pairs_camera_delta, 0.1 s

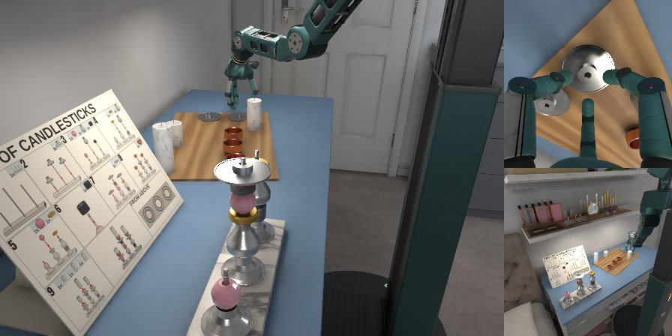R -45 -228 1492, -1 90 44, 36 41 -84, 44, tips 0 -31 152, 27 15 152, -26 15 152. Base. Camera 1285, 1 -89 -45

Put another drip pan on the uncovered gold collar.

position x=-1 y=+8 z=+5 rotation rx=+0.6 ry=-0.2 rz=+0.0 grip=+1 thumb thumb_x=+0 thumb_y=+0 thumb_z=+0 index index_x=+0 index_y=+0 index_z=+0 middle middle_x=+0 middle_y=+0 middle_z=+0 | base forward=+0 left=+0 turn_left=+0.0
